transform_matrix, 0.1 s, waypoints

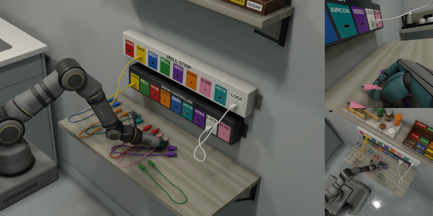R 597 -192 13, 84 8 -54, 9 -100 0, 3, tips 13 27 104, 13 48 106, 5 37 55. Base. Camera -462 -1205 1139, 60 58 -55, 71 -70 3
matrix: 0.541 0.088 0.836 0.597 0.045 -0.996 0.076 -0.192 0.840 -0.004 -0.543 0.013; gripper: 0.003; thumb: 0.013 0.027 0.104; index: 0.013 0.048 0.106; middle: 0.005 0.037 0.055
base: 0.000 0.000 0.000

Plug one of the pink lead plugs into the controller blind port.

matrix: 0.229 0.241 0.943 0.568 0.059 -0.971 0.233 -0.192 0.972 0.003 -0.236 0.063; gripper: 0.000; thumb: 0.013 0.033 0.103; index: 0.014 0.041 0.104
